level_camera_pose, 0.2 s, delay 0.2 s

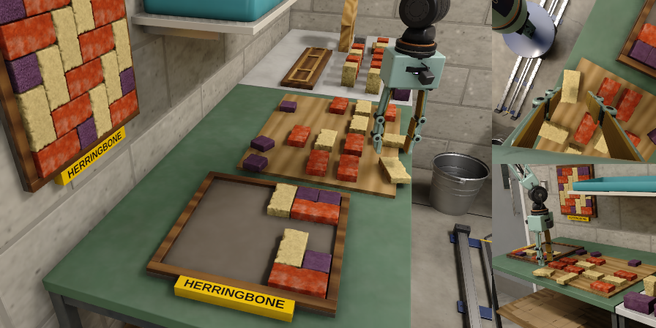R 387 524 970, -2 100 -1, -100 -2 -1, 66. Base. Camera 622, 0 52 85, 100 -1 0
R597631492498600499400498499066 B500500500

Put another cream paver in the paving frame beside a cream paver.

R600637496500600500400500499066
